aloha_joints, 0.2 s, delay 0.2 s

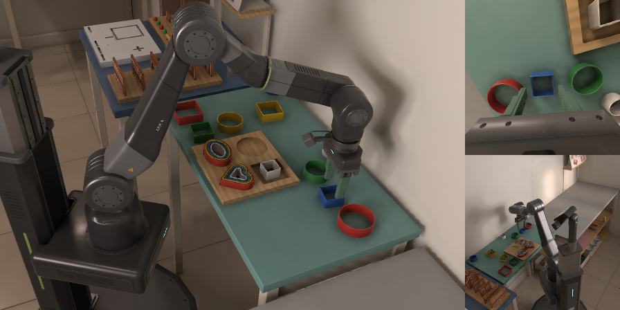R joints -18 36 71 0 73 -5, 599 111 58, 0 0 -100, -39 92 0, 60. Torso joints 320. Base. Camera 480 -819 877, -11 76 -64, 98 18 4
[-0.322, 0.637, 1.233, 0.000, 1.270, -0.083, 0.55, 0.320, 0.000, 0.000, 0.000]

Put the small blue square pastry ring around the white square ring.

[-0.323, 0.666, 1.271, 0.000, 1.205, -0.075, 0.55, 0.320, 0.000, 0.000, 0.000]
